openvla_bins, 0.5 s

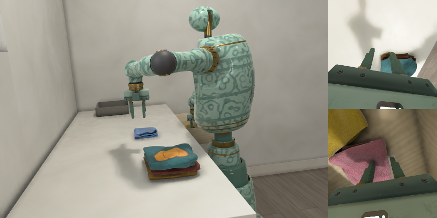R 233 149 2055, 9 97 22, 98 -5 -17, 41. L -118 30 1300, 6 97 21, 100 -6 -2, 41. Base. Camera 1282, -6 -97 -22

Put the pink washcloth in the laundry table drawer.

128 130 128 128 128 128 96 128 128 128 128 128 128 95 128 128 128
